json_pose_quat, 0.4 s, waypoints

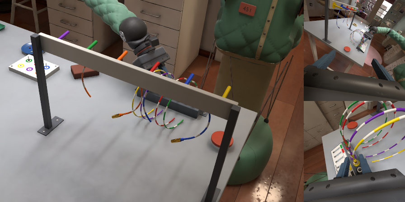R 677 -171 846, 28 74 -62, 93 -36 -1, 30. L 698 307 1022, 18 -91 -37, -95 -25 18, 110. Camera 1531 102 1494, -73 -27 -62, -40 91 8
{"right": {"position": [0.677, -0.171, 0.846], "rotation": [0.250, -0.742, -0.509, -0.359], "gripper": 0.030}, "left": {"position": [0.698, 0.307, 1.022], "rotation": [0.399, 0.685, -0.462, 0.397], "gripper": 0.110}}

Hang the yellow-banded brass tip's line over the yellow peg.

{"right": {"position": [0.677, -0.170, 0.846], "rotation": [0.249, -0.742, -0.508, -0.359], "gripper": 0.000}, "left": {"position": [0.698, 0.306, 1.022]}}
